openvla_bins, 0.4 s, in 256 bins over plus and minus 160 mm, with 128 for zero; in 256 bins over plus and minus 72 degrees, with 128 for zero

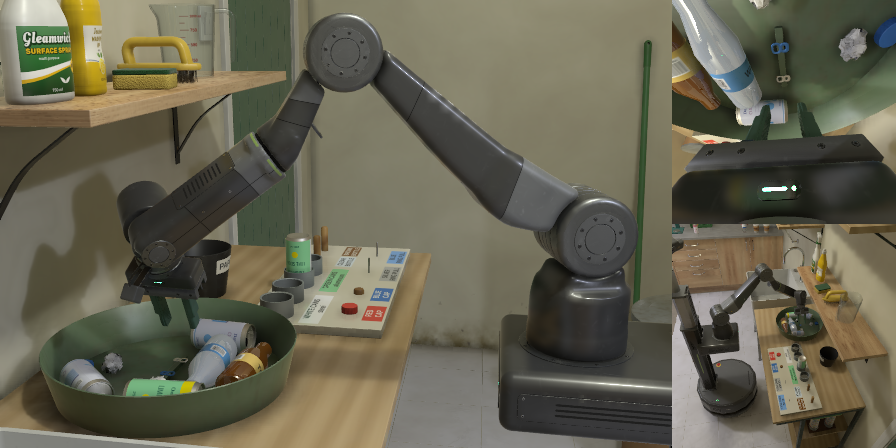R -256 154 1255, 9 76 64, -98 -6 21, 38. Base. Camera 538, -1 -97 -24

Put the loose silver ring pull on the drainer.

126 144 127 128 128 127 89 128 128 128
